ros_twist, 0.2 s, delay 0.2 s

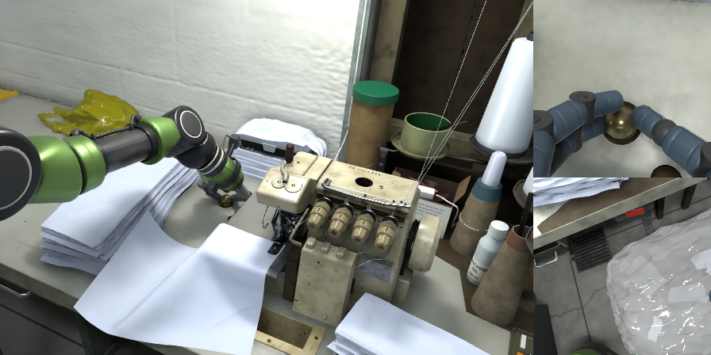R 608 -21 157, 41 39 -82, 52 -84 -15, 126, tips 0 -75 146, 12 74 147, -12 74 147. L 639 692 25, 25 51 -82, 74 -64 -18, 12, tips 0 16 144, 12 -8 144, -12 -18 147. Camera 433 -81 569, 30 79 -53, 94 -33 3

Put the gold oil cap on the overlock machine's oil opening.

right_twist: {linear: {x: 0.000, y: 0.000, z: 0.000}, angular: {x: 0.00, y: 0.00, z: 0.00}}
right_gripper: {position: 0.126}
right_thumb: {thumb_x: 0.000, thumb_y: 0.000, thumb_z: 0.000}
right_index: {index_x: 0.000, index_y: 0.000, index_z: 0.000}
right_middle: {middle_x: 0.000, middle_y: 0.000, middle_z: 0.000}
left_twist: {linear: {x: -0.011, y: -0.020, z: 0.161}, angular: {x: -0.01, y: -0.02, z: 0.04}}
left_gripper: {position: 0.000}
left_thumb: {thumb_x: 0.000, thumb_y: 0.000, thumb_z: 0.000}
left_index: {index_x: 0.000, index_y: 0.000, index_z: 0.000}
left_middle: {middle_x: 0.000, middle_y: 0.000, middle_z: 0.000}
